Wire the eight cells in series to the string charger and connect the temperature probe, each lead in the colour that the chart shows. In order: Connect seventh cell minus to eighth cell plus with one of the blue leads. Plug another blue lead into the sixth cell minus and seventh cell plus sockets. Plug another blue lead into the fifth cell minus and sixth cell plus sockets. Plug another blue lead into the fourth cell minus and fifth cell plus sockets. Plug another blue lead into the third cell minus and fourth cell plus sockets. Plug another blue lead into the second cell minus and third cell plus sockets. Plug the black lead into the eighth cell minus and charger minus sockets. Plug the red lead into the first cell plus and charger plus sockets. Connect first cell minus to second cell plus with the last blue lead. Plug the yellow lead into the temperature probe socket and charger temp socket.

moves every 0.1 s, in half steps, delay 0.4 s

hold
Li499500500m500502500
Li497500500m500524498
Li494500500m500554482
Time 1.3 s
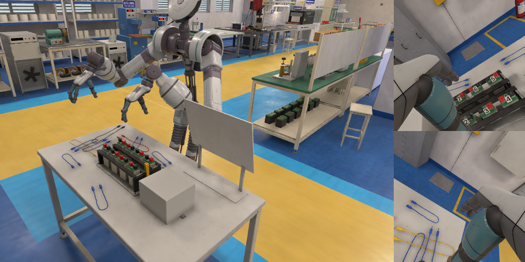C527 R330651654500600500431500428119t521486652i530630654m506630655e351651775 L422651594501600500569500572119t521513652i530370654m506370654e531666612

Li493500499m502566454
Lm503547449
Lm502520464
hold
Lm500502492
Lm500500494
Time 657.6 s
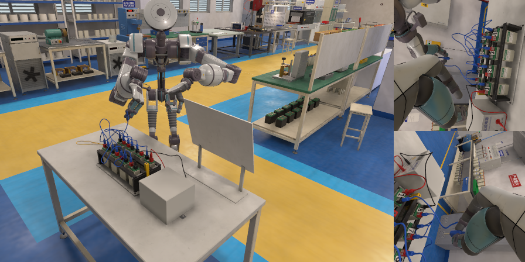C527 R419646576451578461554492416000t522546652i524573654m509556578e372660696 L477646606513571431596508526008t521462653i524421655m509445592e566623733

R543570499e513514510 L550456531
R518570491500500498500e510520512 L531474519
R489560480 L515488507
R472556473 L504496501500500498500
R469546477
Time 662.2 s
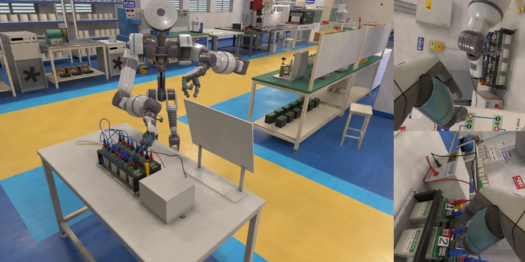C527 R434690574450576458554490416000t516550651i526574655m509556578e374672704 L498628620513571431596508526008t521462653i524421655m509445592e583613750

Rt500500499i501501500
Rt500500499
Rt500497500i500502500
Ri500503499
Rt501497500 L500502500
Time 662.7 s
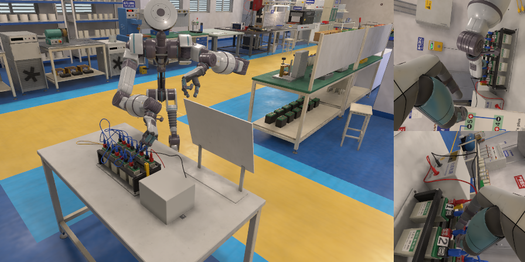C527 R434690574450576460554491416000t516548651i525577655m509556578e375671703 L498628620513571431596508526008t521462653i524421655m509445592e583613750

Rt502496501i499501500m500499504
Rt503495501i498499500m500498509
R500496498t503495502m500498509
R499492494t503496501m500499509
R497490491t502497501i499500500
R497492491
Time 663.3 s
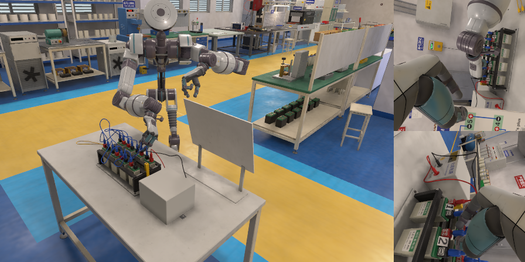C527 R434690574450576460554491416003t517544651i526580654m509556579e375671703 L498628620513571431596508526008t521462653i524421655m509445592e583613750

R499494494m499501502
Rt501499500
hold
Rm500500501
hold
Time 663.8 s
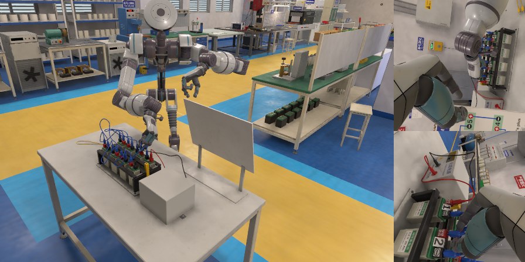C527 R433688573450576460554491416008t520538653i523579655m509554591e375670702 L498628620513571431596507526008t521462653i524421655m509445592e583613750

hold
Rt500503500i500498500
Rt500504500i500496500
Rt500504500
Rt500504500i501496500
Rt500504500i501496500
R500500500t500501500i500496500
Rt500498500i500496500
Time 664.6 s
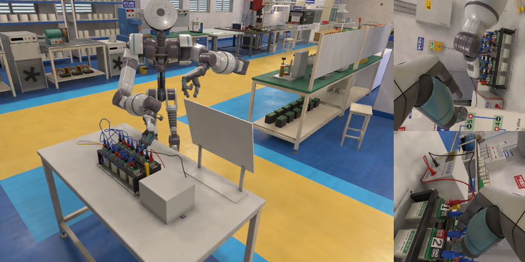C527 R433687572450576460554491416005t521540653i524576655m508554593e375669702 L498628620513571431596507526008t521462653i524421655m509445592e583613750

Rt500505499i500496499m500500499
Rt501516495i502488495m500500496
Rt503525491i504480491
Rt503525491i504478491m500500496
Ri504478491m500500496
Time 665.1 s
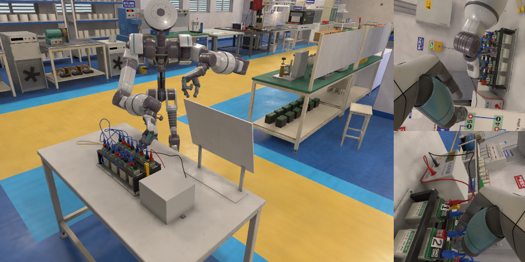C527 R433687572450576460554491416001t521541653i524572655m508554593e375669702 L498628620513571431596507526008t521462653i524421655m509445592e583613750

Rm500500496
Rm500500496
Rm500500496
R500504502
R499508504m500500496
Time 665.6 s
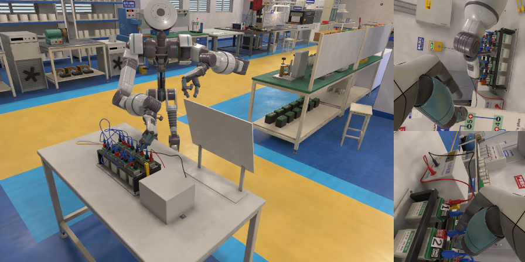C527 R433687572450576460554491416000t521545653i525571654m508555587e375669702 L498628620513571431596507526008t521462653i524421655m509445592e583613750

R499512504
R497516504
R497520504i503477490m500501498
R495524505
R495524503t506521492
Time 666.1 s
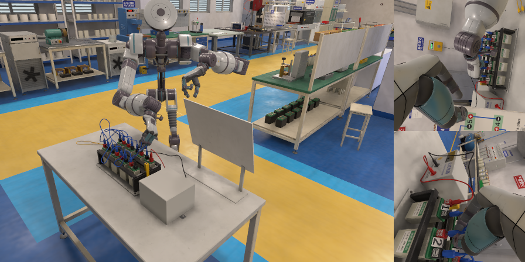C527 R433687573450576459554491416000t521545652i526571654m508555581e375670702 L498628620513571431596508526008t521462653i524421655m509445592e583613750

hold
hold
Rt509522492i502473488
R496518497t509523491i502471487
R496518497t510524490
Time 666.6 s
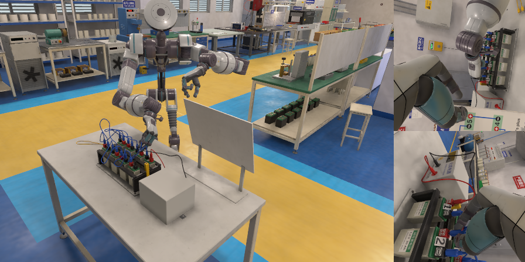C527 R433689573450576459554490416000t518548652i527572655m508556578e375671703 L498628620513571431596508526008t521462653i524421655m509445592e583613750

R497512495i505472488
hold
hold
R499514496
Rt510524490i503471487
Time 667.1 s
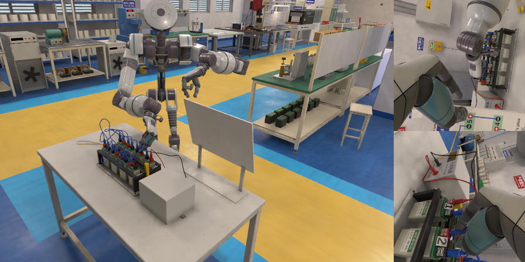C527 R433690573450576459554490416000t518547652i525572655m508556578e375671703 L498628620513571431596508526008t521462653i524421655m509445592e583613750

R498514498
hold
hold
R498506498t512526490i505473488
R502500500t509520493i503479492
R502498500t503507498i501493498
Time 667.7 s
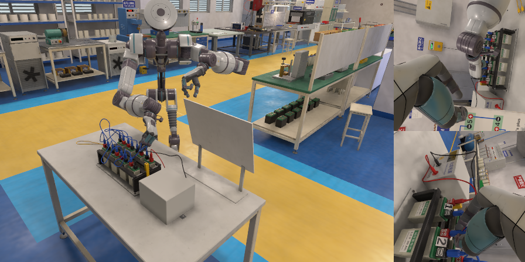C527 R433690573450576459554491416000t518546652i525572654m508556578e375671703 L498628620513571431596508526008t521462653i524421655m509445592e583613750

Rt500499500i501500500
Ri500501500
hold
Rt501500500i500500499
Rt501498500i500502500
Rt501497500i500503500
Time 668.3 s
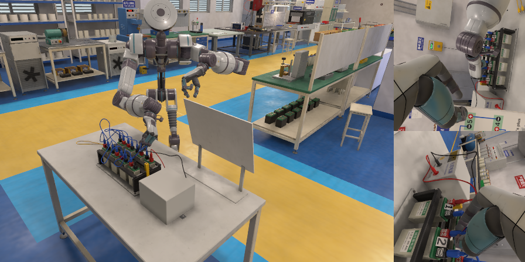C527 R434690573450577460554491416000t518545652i524573655m508556578e375671703 L498628620513571431596507526008t521462653i524421655m509445592e583613750

Rt500497499
Rt500498500m500500502
Rt501498501i499501500m500499506
R504500503t502498501i499501500m500497507e496496497
R509498506t502498501m500499508
R518492513i500501500
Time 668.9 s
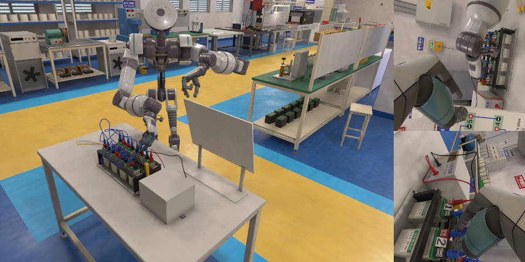C527 R434689573450576460554491416004t519541652i524576655m508556578e375671703 L498628620513571431596507526008t521462653i524421655m509445592e583613750

R527486523m500501505
R536468528t501499500
R539452533m500500503
R536434540m500500503
R527426547
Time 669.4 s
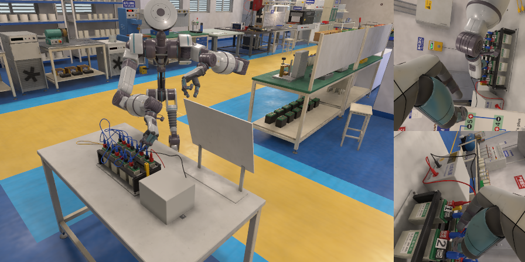C527 R435689574450576460554491416007t520538653i523578655m508554588e376670703 L498628620513571431596507526008t521462653i524421655m509445592e583613750

R512420549
R500426547
R494444536e489488492
R496466524e482482487
R498484512e486484489
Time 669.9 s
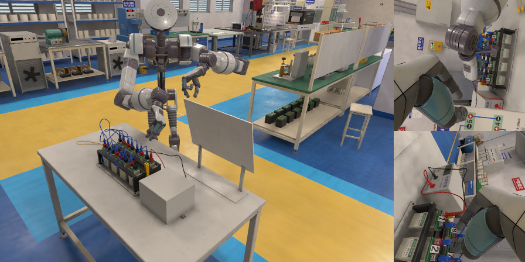C527 R444675584450576459554491416008t521537653i524578655m509554593e379670702 L498628620513571431596508526008t521462653i524421655m509445592e583613750

hold
hold
hold
R487496506500504498500t500499500i499501500
R471490515501506496500
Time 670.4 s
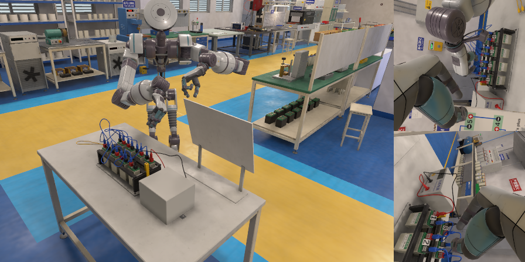C527 R444662592450576459554491416008t521537653i524578655m509554593e375667701 L498628620513571431596508526008t521462653i524421655m509445592e583613750

R446480532502510490500i500501500
R426472544504514487500
R410472552505518485500
R405478557505518485500
R401488559505520485500
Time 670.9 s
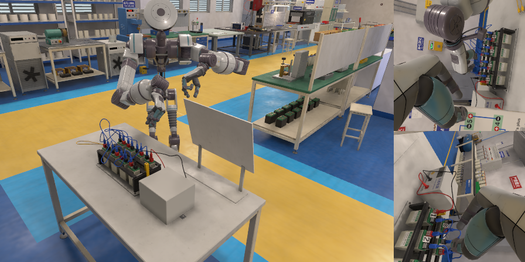C527 R442661593450577461552491415009t521537653i523579655m509554593e374668701 L498628620513571431596508526008t521462653i524421655m509445592e583613750

R399494558505520485500e437526536
R401498561507520483500e437526538
R401500561507520483500
R399500560507520485500
R399500560505520485500
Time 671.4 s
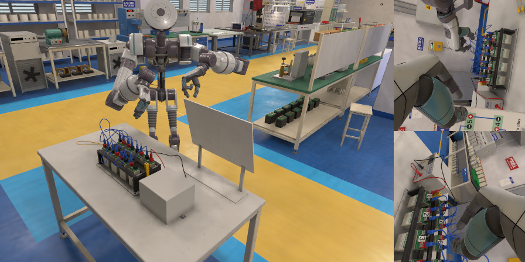C527 R419655607457585470538487408010t521536653i524579655m509554593e360674708 L498628620513571431596508526008t521462653i524421655m509445592e583613750

R401500561505520483500
R401506559507520483500
R412524552507520485500
R426548543507520485500
R444576533507520485500
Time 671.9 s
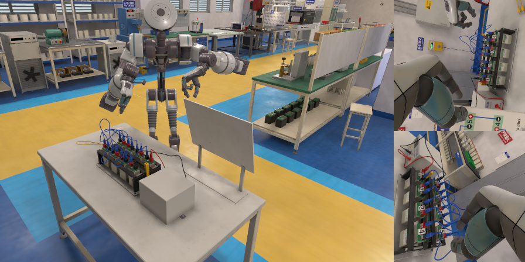C527 R394655623466592479520485403010t521536653i524579655m509554593e344682720 L498628620513571431596508526008t521462653i524421655m509445592e583613750

R453596525505520485500
R460608522505520485500
R460608522505520483500
R460606522505518483500
R462606522505518485500
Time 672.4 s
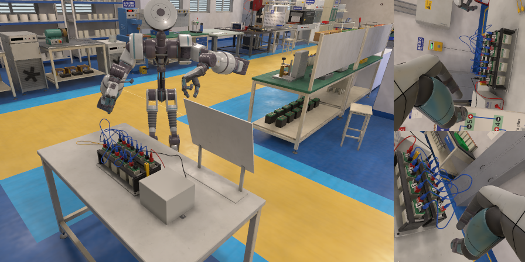C527 R373664636479597488501488401010t521536653i524579655m509554593e335691737 L498628620513571431596508526008t521462653i524421655m509445592e583613750

R466606521502518486500
R471602517502514488500e504524574
R480592513501510492500
R489578506
R496558501
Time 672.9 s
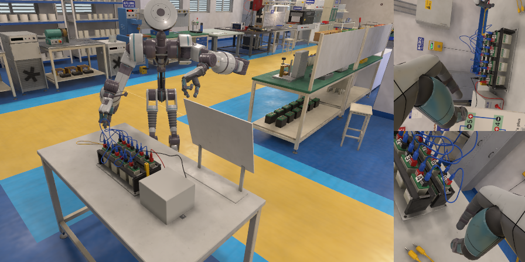C527 R363692642493600495482494402010t521536653i524579655m509554593e335702759 L498628620513571431596508526008t521462653i524421655m509445592e583613750

R498534500
R500514500
hold
hold
R510504502500502500500
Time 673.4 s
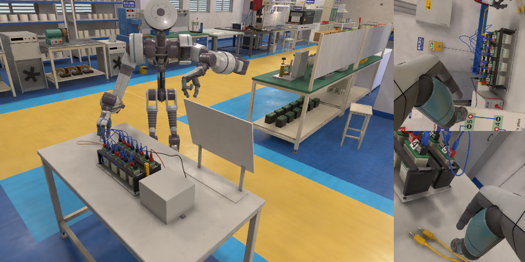C527 R359715645499600497474497403010t521536653i524579655m509554593e337707773 L498628620513571431596507526008t521462653i524421655m509445592e583613750

R524506502
R544510503500504500500
R556510503500506500500
R564514505500506500500
R564514503500506500500
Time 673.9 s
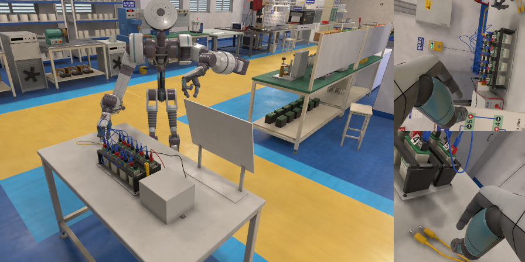C527 R359717645499600497474497404010t521536653i524579655m509554593e337707774 L498628620513571431596507526008t521462653i524421655m509445592e583613750

R564514505500506500500
R562514504500506500500
R554514503500504500500
R540516503500504500500
R524518502
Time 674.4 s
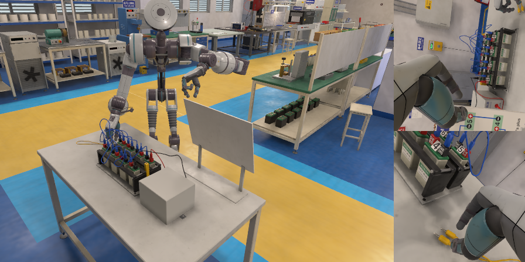C527 R373720646499600497469497405010t521536653i524579655m509554593e347711773 L498628620513571431596507526008t521462653i524421655m509445592e583613750

R508520501
R502520498
R500518498e493500505
R500514500
R500510500
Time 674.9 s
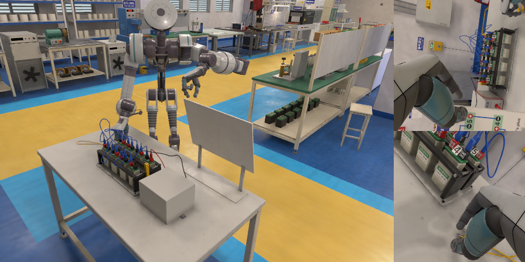C527 R385723647499600497466497406010t521536653i524579655m509554593e357713773 L498628620513571431596507526008t521462653i524421655m509445592e583613750

hold
hold
R498500502
R495500505
R494500509
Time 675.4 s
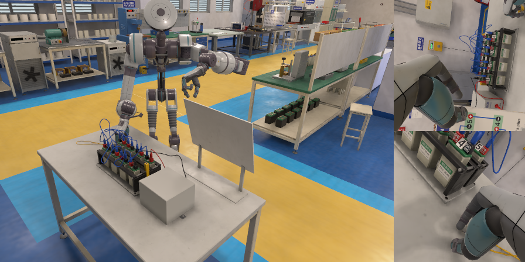C527 R386728647499600497466497406010t521536653i524579655m509554593e356713775 L498628620513571431596507526008t521462653i524421655m509445592e583613750

R494500511
R495500515
R494500521
R494500523
R492500523
